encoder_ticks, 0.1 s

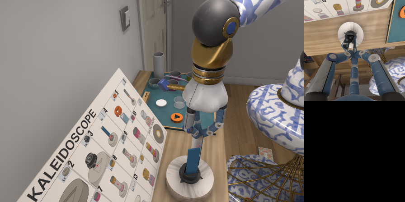R joints -73 31 -9 77 6 72 169, 269 484 1016, 0 2 -100, -27 -96 -2, 0, tips 0 -10 146, 6 4 146, -6 4 146. Torso joints 499. Base. Camera 158 806 1364, 49 -63 -61, -81 -58 -5
1222,2400,1940,2922,2112,2864,3967,0,0,-10,146,6,4,146,-6,4,146,499,0,0,2048

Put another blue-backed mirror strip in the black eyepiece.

1215,2417,1939,2908,2109,2863,3980,0,0,3,140,-8,-5,136,9,-5,136,498,0,0,2048
